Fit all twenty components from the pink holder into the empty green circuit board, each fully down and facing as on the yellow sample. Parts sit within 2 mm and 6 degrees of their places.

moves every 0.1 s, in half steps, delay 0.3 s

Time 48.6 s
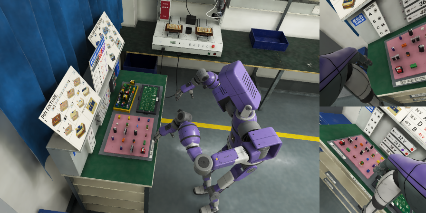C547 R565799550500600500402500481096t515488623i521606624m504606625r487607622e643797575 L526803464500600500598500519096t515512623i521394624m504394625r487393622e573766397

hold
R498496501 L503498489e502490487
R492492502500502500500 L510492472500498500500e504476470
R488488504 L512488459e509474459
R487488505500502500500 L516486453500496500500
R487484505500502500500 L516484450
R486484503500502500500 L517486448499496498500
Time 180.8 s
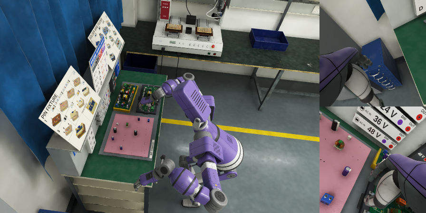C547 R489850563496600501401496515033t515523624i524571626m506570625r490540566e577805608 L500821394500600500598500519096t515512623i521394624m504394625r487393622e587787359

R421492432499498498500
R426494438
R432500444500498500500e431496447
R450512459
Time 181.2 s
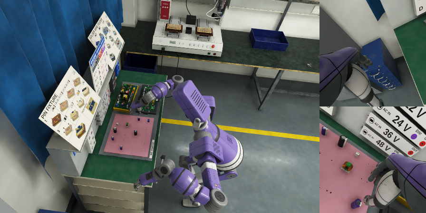C547 R472848549499600500401499513033t515523624i524571626m506570625r490540566e554805599 L500821394500600500598500519096t515512623i521394624m504394625r487393622e587787359

R474526478
R492528493
R497516499
R500504500
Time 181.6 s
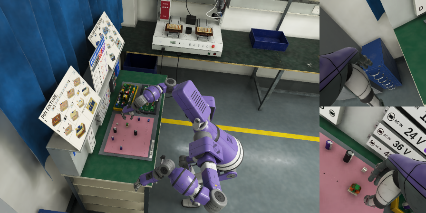C547 R459849538500600500401500512033t515523624i524571626m506570625r490540566e539805588 L500821394500600500598500519096t515512623i521394624m504394625r487393622e587787359

R500500500500498500500
hold
R500500500
R501510493t500504500i500494500m500495500
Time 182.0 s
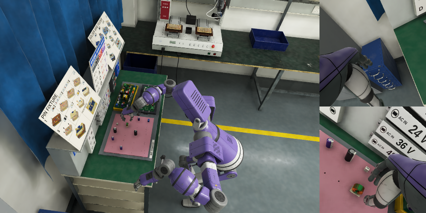C547 R459852538500600500401500512033t515523624i524571626m506570625r490540566e539806587 L500821394500600500598500519096t515512623i521394624m504394625r487393622e587787359

R499526478
R498536471t500504500i500494500m500495500
R498534480t500504500i500494500m501495500
R499524489i500494500m501495500
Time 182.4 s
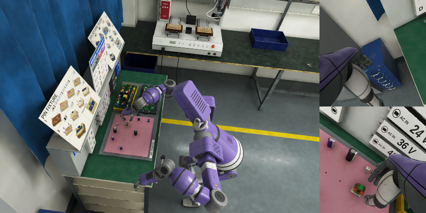C547 R459853537500600500401500511029t515525624i524568626m506568625r490540566e538807587 L500821394500600500598500519096t515512623i521394624m504394625r487393622e587787359

Rt500504500i500493500m500495500
Rt500504500i500493500m500495500
R500500500t500504500i500498499m500495500
Rt500502500m500495500
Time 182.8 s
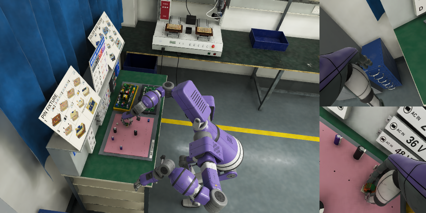C547 R458860533500600500401500511017t515529624i524561626m507562625r490540566e536810585 L500821394500600500598500519096t515512623i521394624m504394625r487393622e587787359

Ri499496499m500499499
Rt500506498i499493499m499498498r500500499
Rt501511497i498492498m499496497r500500497
R500494500t501512497i498492498m500495498
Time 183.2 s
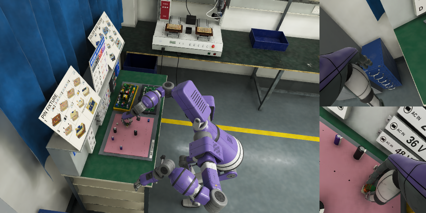C547 R458859533500600500401500511012t515531625i524558625m507557626r490540566e536810584 L500821394500600500598500519096t515512623i521394624m504394625r487393622e587787359

R501482502m500495498r500500497
R508470510t501511497i499492497r500500497
R521462525e523476524
R536464544r500500497
